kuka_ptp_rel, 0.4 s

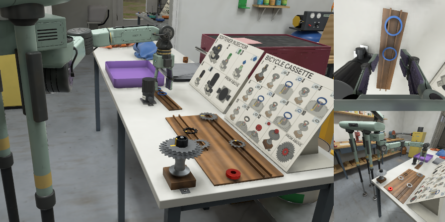R joints -50 95 86 77 -94 -94 79, 819 116 854, 0 0 -100, 96 -28 0, 55. Torso joints 618. Base. Camera -237 -908 1322, 68 63 -37, 70 -72 5

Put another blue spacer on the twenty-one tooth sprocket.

PTP_REL {A1 -0.03, A2 -0.39, A3 0.19, A4 0.07, A5 0.33, A6 0.26, A7 0.00}
